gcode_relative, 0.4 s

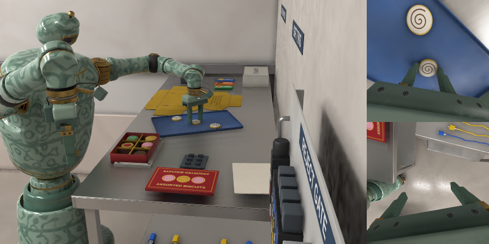R 641 -437 269, 0 1 -100, 71 -70 -1, 110. L 485 451 22, 1 -1 -100, -41 -91 1, 47. Base. Camera 1315 -1041 651, -48 80 -35, 86 50 -3

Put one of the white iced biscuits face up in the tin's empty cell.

T2 G91 G1 X0.2 Y0.2 Z6.4 A0.0 B0.0 C0.0 S43.5
